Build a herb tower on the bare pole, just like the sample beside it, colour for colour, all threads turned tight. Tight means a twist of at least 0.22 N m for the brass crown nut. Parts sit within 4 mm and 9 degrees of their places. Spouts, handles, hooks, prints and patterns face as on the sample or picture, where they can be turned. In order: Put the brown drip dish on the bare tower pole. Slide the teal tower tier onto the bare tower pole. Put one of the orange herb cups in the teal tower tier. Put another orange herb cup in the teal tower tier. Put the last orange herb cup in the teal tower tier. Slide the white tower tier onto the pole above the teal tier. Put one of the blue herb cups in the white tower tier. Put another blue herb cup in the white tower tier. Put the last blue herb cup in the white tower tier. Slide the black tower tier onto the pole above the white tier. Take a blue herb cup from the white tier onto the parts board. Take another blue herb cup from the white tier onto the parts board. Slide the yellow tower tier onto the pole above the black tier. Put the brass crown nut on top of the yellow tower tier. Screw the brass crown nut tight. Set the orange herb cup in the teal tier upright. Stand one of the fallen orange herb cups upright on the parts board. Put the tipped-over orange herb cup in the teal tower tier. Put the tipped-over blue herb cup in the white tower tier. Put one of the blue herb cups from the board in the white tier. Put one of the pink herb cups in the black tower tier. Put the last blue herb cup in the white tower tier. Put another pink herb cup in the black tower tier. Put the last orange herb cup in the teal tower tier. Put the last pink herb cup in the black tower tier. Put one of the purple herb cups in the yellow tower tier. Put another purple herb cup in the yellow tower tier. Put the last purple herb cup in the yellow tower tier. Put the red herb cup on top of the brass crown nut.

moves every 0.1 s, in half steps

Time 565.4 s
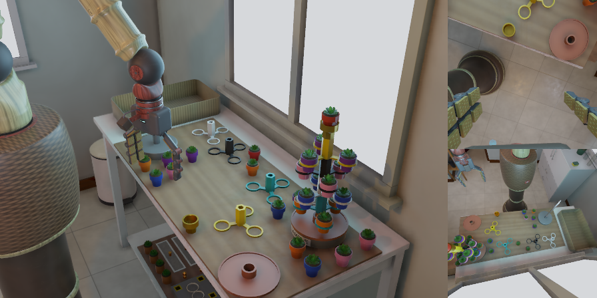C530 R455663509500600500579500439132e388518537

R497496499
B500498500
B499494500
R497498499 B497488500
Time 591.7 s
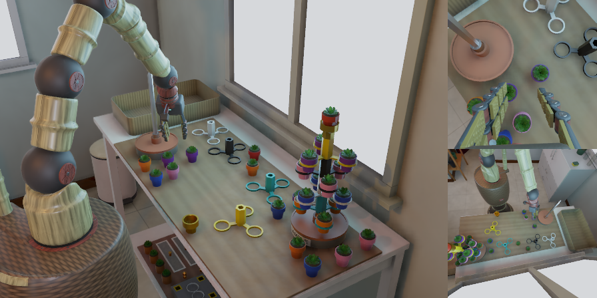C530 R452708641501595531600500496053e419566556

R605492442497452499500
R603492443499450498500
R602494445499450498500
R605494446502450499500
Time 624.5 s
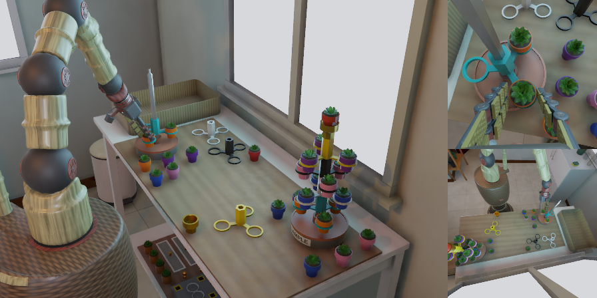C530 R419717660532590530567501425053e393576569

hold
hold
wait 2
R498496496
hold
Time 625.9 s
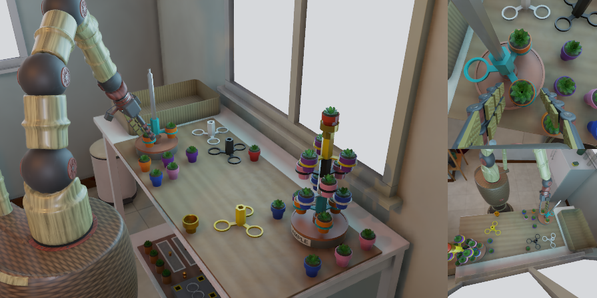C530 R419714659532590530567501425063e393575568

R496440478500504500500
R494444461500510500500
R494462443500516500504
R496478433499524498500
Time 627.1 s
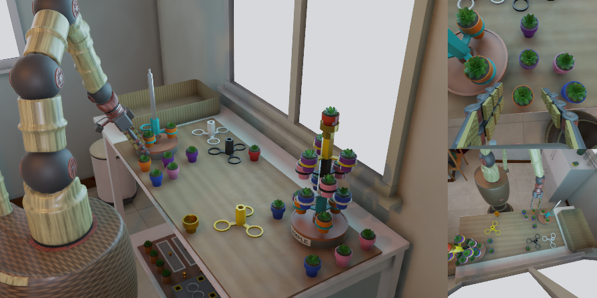C530 R418719637539590521547500412067e390573560

hold
R501496497
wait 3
R502496499
hold
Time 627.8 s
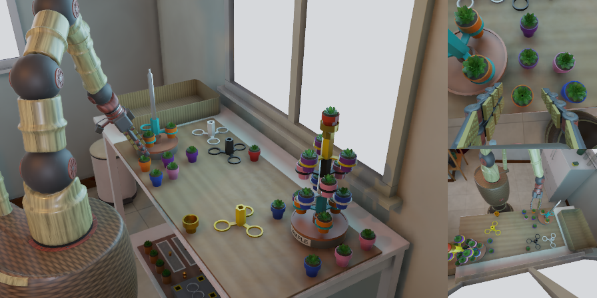C530 R418720637539590521547500412067e390573560

hold
hold
R498508496
R496520495
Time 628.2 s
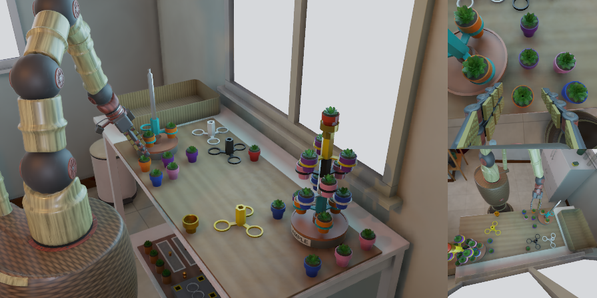C530 R418721637539590521547500412067e390573561

R496540495e496530533
R496550495500498500493e499534538
R497546495
R500530496
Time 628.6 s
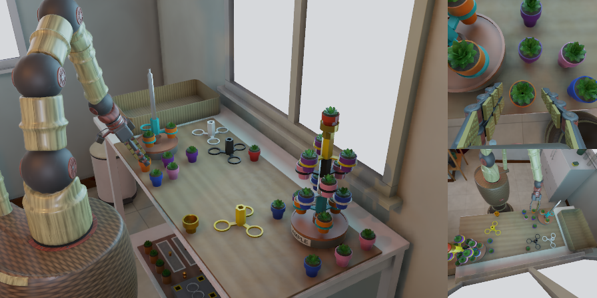C530 R417730637539590521548500412067e390579566

hold
R500500496
hold
R501498497500500500485
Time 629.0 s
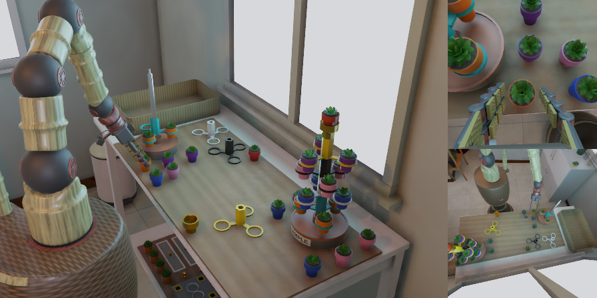C530 R417731637538590521548500412059e390580567

hold
hold
hold
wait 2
R497484499500502500497
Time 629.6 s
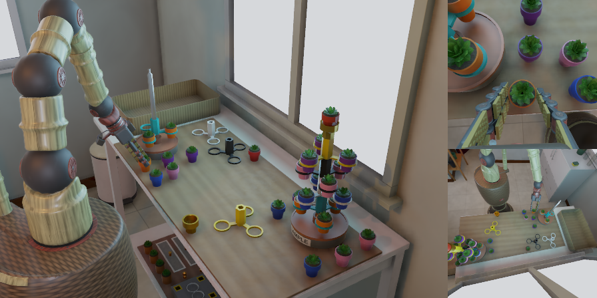C530 R417732637538590521548500412047e390580567

R492470502
R475452512500504500500
R455444522500510500500
R431442545500516500500
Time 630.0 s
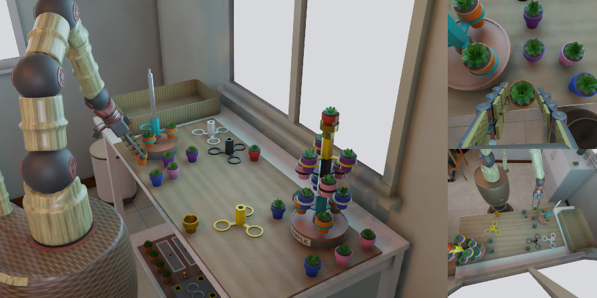C530 R412724640539590520545500411046e387576565

R417448563500522500500
R431444581500524500500
R457438590500524500500
R497432597500524500500
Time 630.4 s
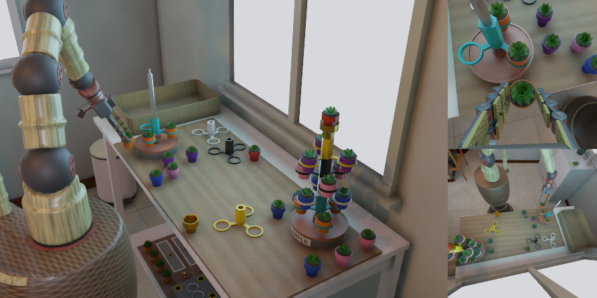C530 R399713655542590513530500405046e380578571

R524436599500524500500
R551448600503522501500
R565462595503520501500
R561486584502514499500
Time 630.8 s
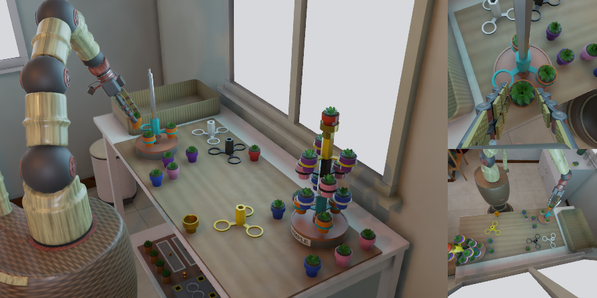C530 R407703676543590505514499401046e384585582

R547506568502510499500
R527520540
R511520522502502499500
R501510506
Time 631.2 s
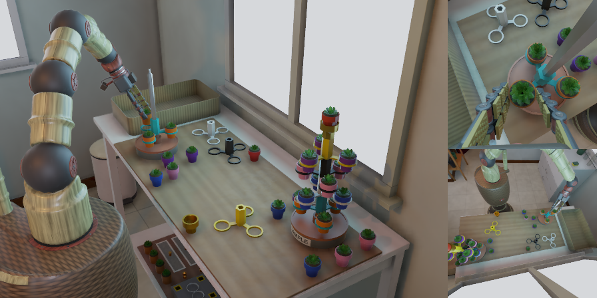C530 R413706687543590503509499400046e387595590

hold
hold
R502498495502500499500
hold
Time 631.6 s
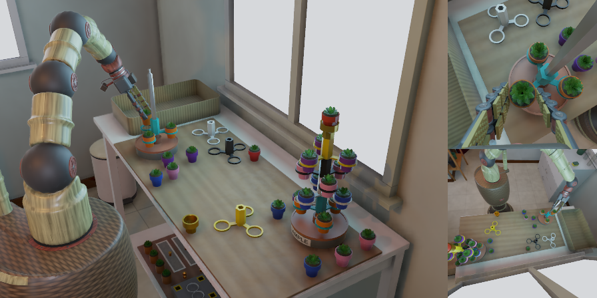C530 R413706687543590503509500400046e387595591

hold
R496510497
R496526495
R497540495
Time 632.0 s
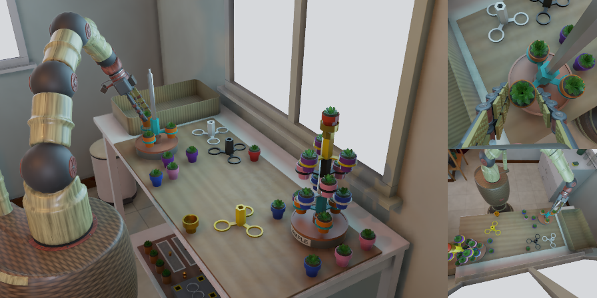C530 R413710687544590503508500400046e386597591

R499538498
R501530497
R501518497500500500516
R501506497
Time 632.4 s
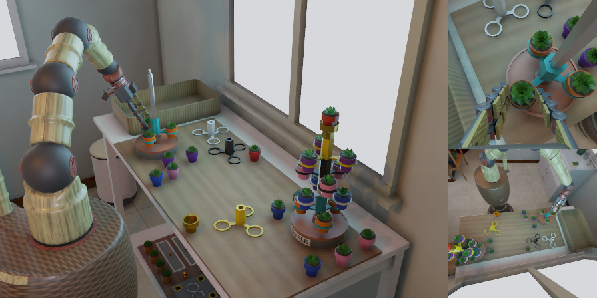C530 R413717687544590503508500400046e386601593

hold
hold
hold
hold
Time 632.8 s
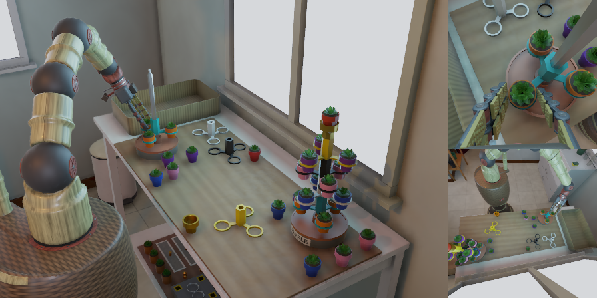C530 R413717687544590503508500400055e386601594

hold
hold
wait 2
R504484498
R505468502500498500500
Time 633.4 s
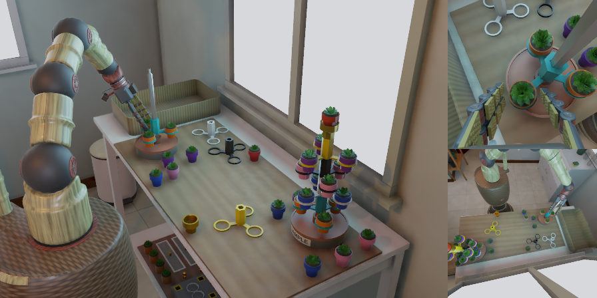C530 R413717687544590503508500400063e386601594

R518446514
R532432529500494500500
R552428552502492499500
R570432566501488497491
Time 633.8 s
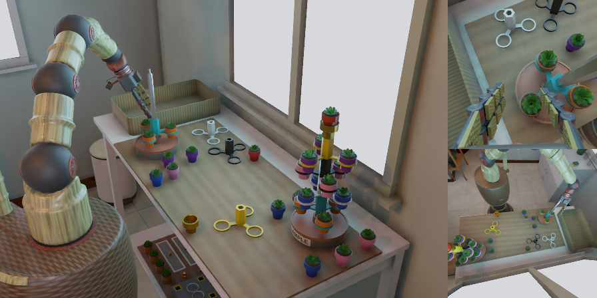C530 R419704693544590505512500401063e389599593

R587444569501484497500
R601456560501478497500
R614476537503474496500
R620494517503468496500
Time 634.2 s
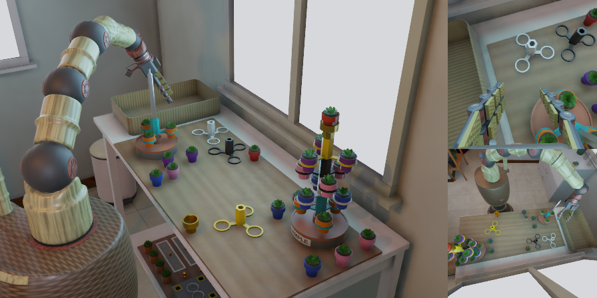C530 R438696706544589511526499403060e399604597

R620516499505464496500
R615532490505462496500
R606556479505462496500
R594568478505462496500
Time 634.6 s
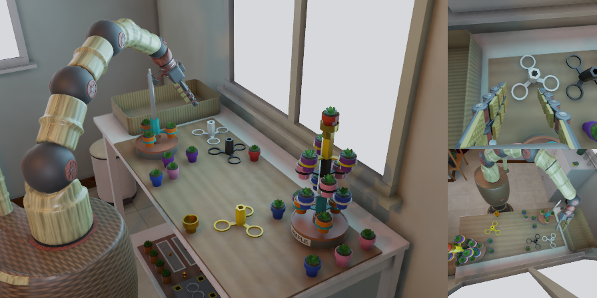C530 R462703706542588524549500413054e412603594

R576574478503468496500
R560566486503476496500
R539550492502486499500
R522532496502494499500
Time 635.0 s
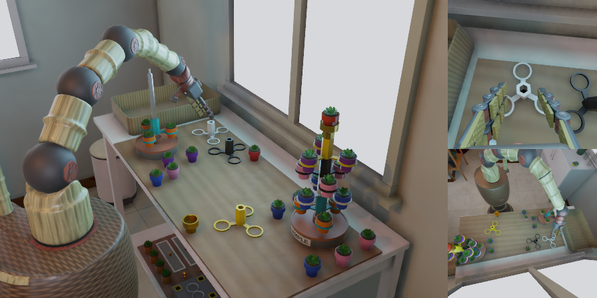C530 R475717704538587532564500423054e420607593

R509512496502498499500
hold
hold
hold
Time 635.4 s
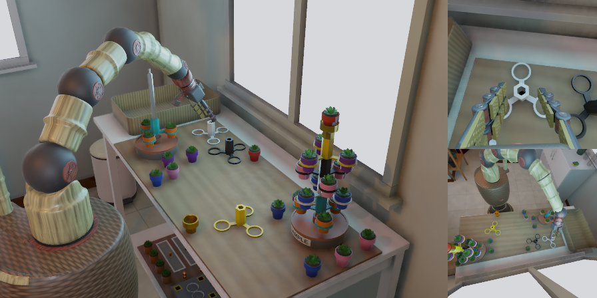C530 R477719704538586533565500424054e421608593

hold
hold
R500510500
R501524502
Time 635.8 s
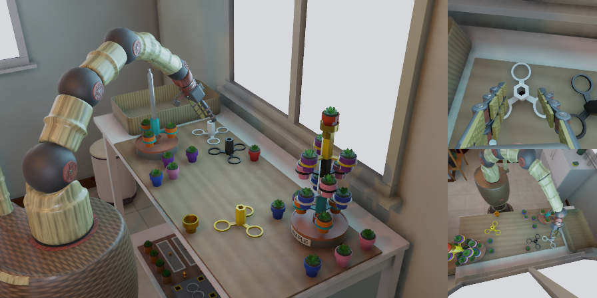C530 R477719704538586533565500424054e421609593

R505548506
R509560509500500500493
R510556506
R508534503500500500500
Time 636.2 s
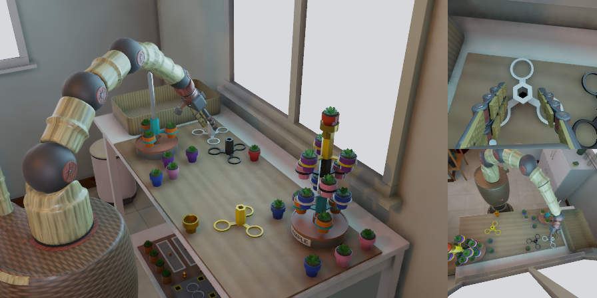C530 R478731706538587532564500424054e423618597

R504510498
hold
hold
R499496498500500500478
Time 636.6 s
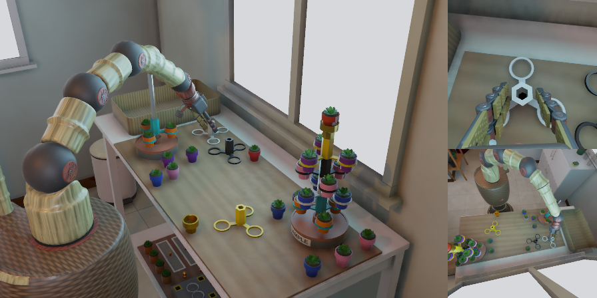C530 R478733706538587532564500424047e423620597

hold
hold
hold
R500494496
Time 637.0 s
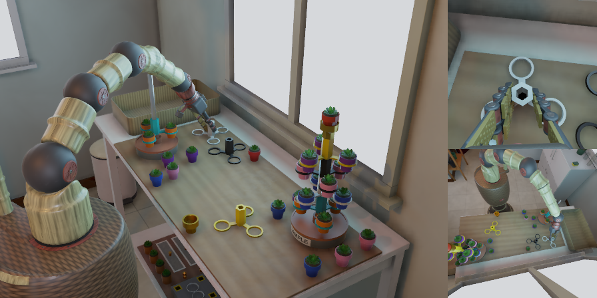C530 R478733706538587532564500424030e423620597

hold
R500494496502500499494
hold
hold
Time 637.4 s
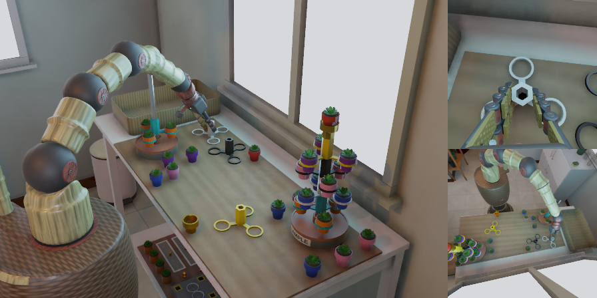C530 R478733706538586532564500424029e423620597

hold
hold
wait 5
R500482496
R500468496500498500500
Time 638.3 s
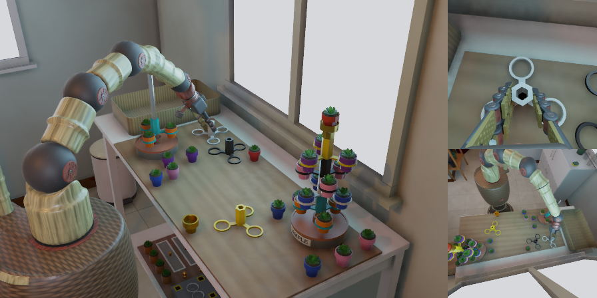C530 R478733706538587532564500424029e423619597

R500438496
R500416496498496501500
R499386498500494500500
R498376496498492501500
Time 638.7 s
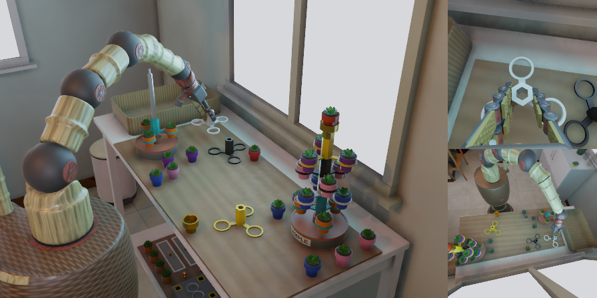C530 R478717706537587533567500426029e422609593

R496368497501490502500
R496368495499490503500
R495368494500490500500
R493366495500490500500
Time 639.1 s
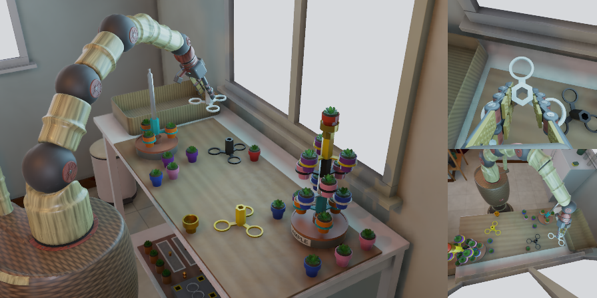C530 R477691706534587536572500430029e421596586

R489368492500490500500
R486372489498488501500
R479390484498488501500
R470408479500486500500
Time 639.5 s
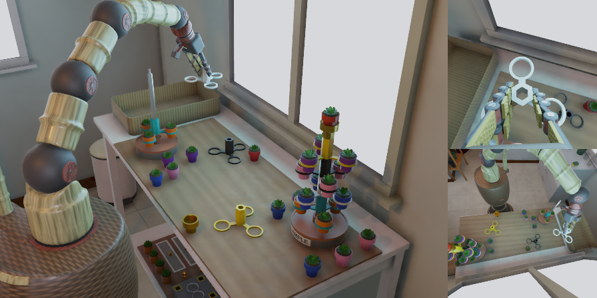C530 R474667704531587538577500437029e418585580

R454422469500482500500
R440420460500478500500
R426418449498474501500
R419420444498470501500
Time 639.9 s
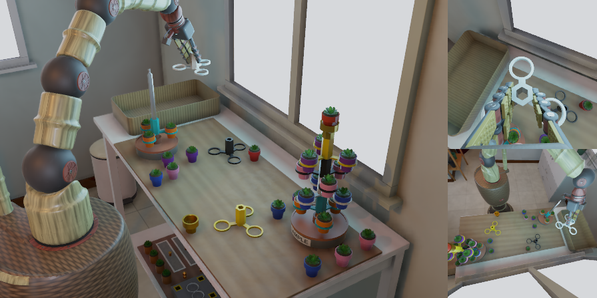C530 R463651697526587543586500449029e412572568

R412430443498468501500
R405444442496466502500
R398458441496466502500
R395470440499468503500
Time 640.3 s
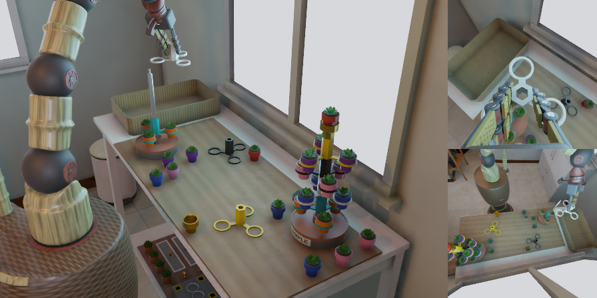C530 R444640685516587547595499470029e405560553

R403484443499476503500
R418492451498484501500
R442500464
R464504477
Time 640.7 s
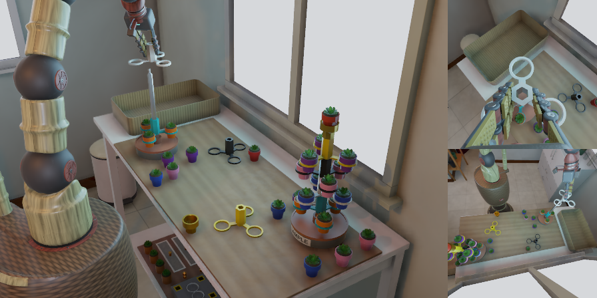C530 R427638676510587548598499482029e399555542

R485504487
hold
hold
R500504496501500502500
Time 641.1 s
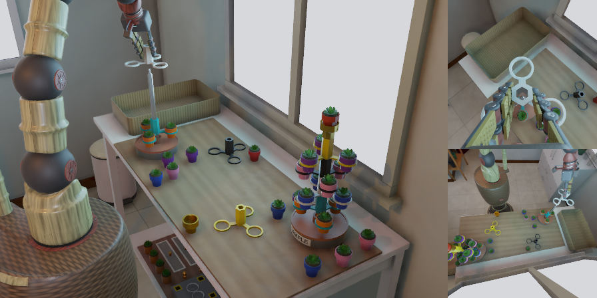C530 R425639674509588547598499482029e398554541

R500516496
R500530496
R498536496500498500500
R498538496
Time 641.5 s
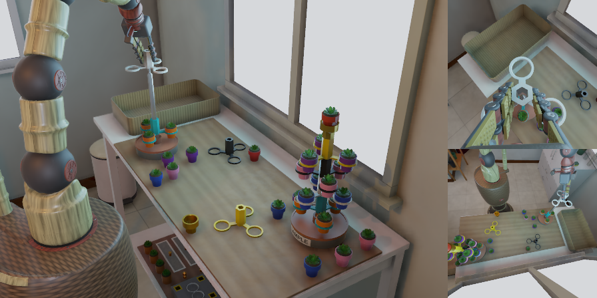C530 R425645674508588547598500482029e398555542

R500536496
R500536496
R500540496
R500554496
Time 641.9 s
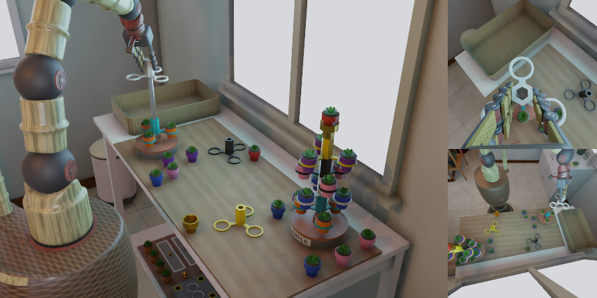C530 R425653674508588547599500483029e399557545

R500568496
R500580496
R500586496
R501588497
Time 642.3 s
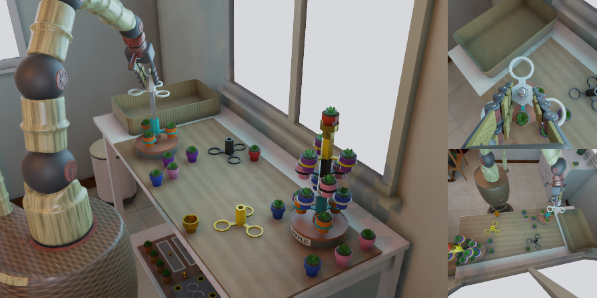C530 R425669674508587548599500483029e400560550

R501588497
R500584496
R500582496500502500500
R500568496502510499500
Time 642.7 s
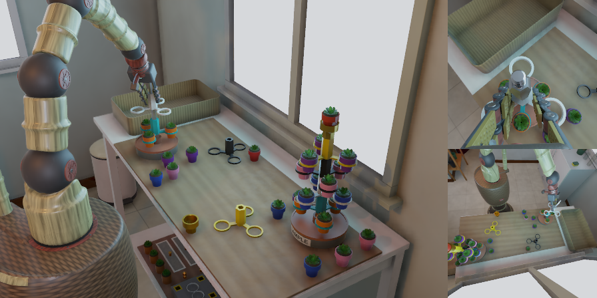C530 R425688674508588547598500482029e402566557

R500554496502516499500
R498532496500516500500
R498518496500512500500
hold
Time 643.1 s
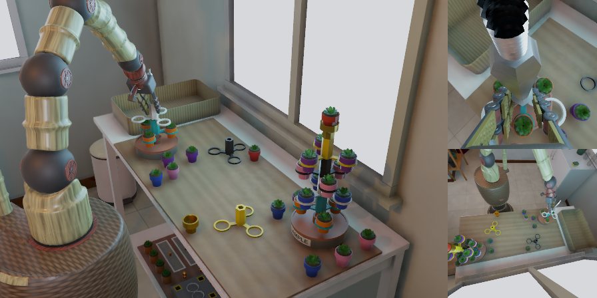C530 R425697674513587547596500473029e401570562

hold
hold
R501496497500500500519
hold
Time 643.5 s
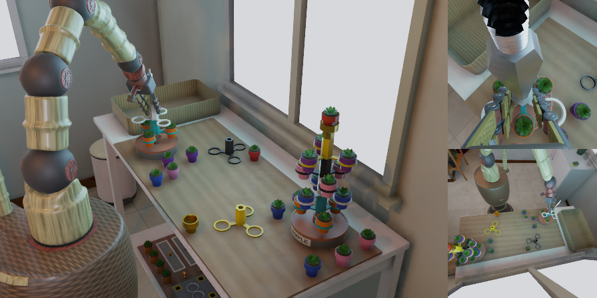C530 R425697674514587547596500472029e401570562

hold
hold
hold
hold
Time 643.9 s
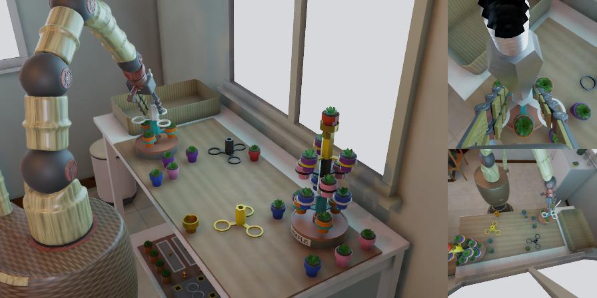C530 R425697674514587547596500472048e401570562

hold
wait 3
R497486488
R497472479
R494448461
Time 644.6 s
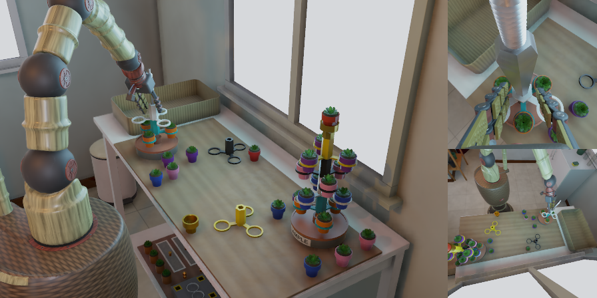C530 R424694672514587547596500472048e400568560

R496432442
R501420421498500501500
R511424405498500501519
R528450402
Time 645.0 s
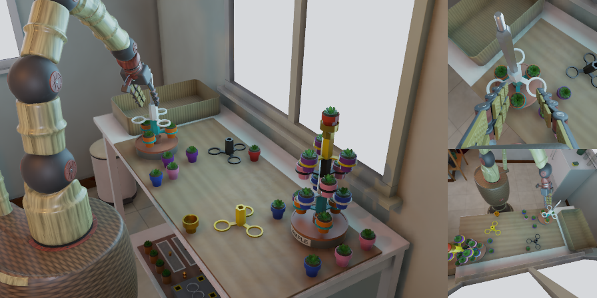C530 R425679656514587547596500472048e398558543

R545486402496500502500
R562526409
R577552416
R583562415
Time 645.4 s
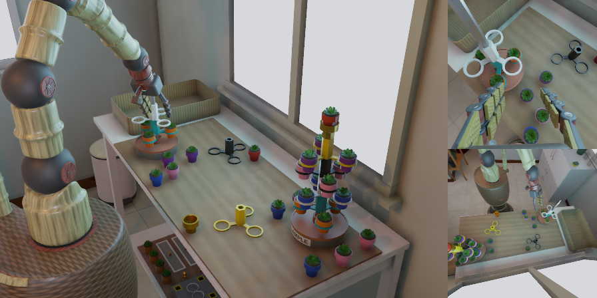C530 R438686638512588545596501472067e401556533

R586554411
R587544404e535512485
R589536400
R589532400497500499500
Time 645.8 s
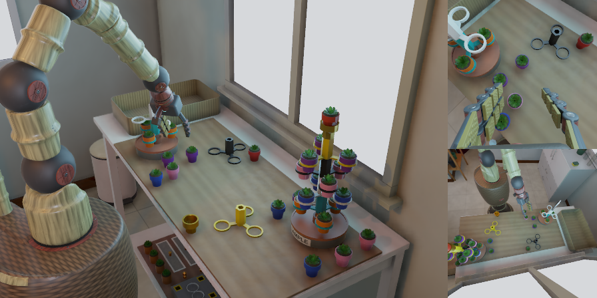C530 R456695620512588546596501472067e407558528

R589526400
R588522399
R587518397
R587514397
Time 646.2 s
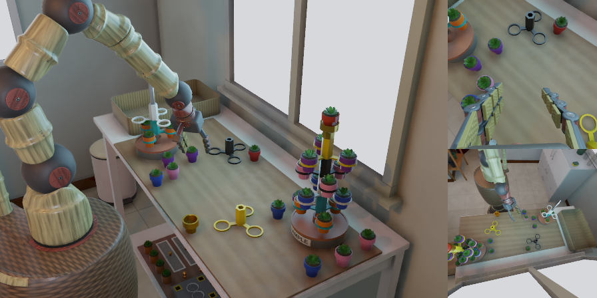C530 R474700600512588545596501473067e411564520

R587510397499502498500
R587510397
R587508397
R587506397e546512480
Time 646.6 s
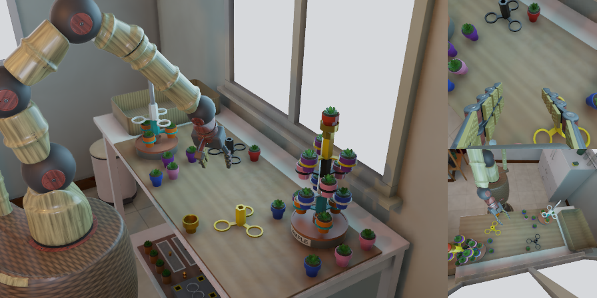C530 R492702580512588546596501472067e417567514

R587506397e552512479
R587506395e553514481
R585504396e557518476
R585504396e559516475
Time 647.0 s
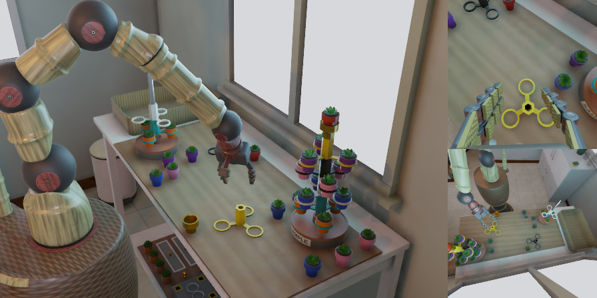C530 R510703559512588546596501472067e426570509

R583504397
R582504395
R582502395497500499500
R581502393
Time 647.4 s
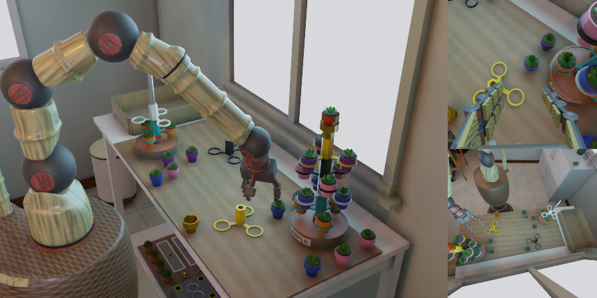C530 R527705538512588546596501472067e438574503

R581502393496500500500
R579504392
R575508394496500500500
R573522395
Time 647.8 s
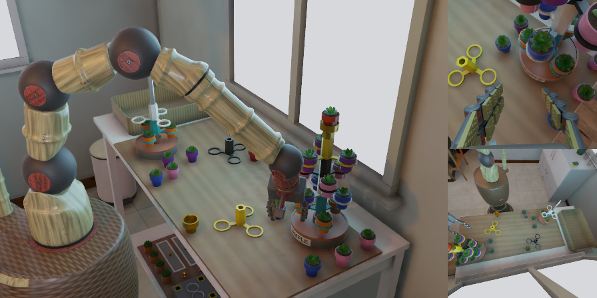C530 R543706517511589544596501473067e451581494

R571536400496500500500
R559550415
R547552432
R528542457
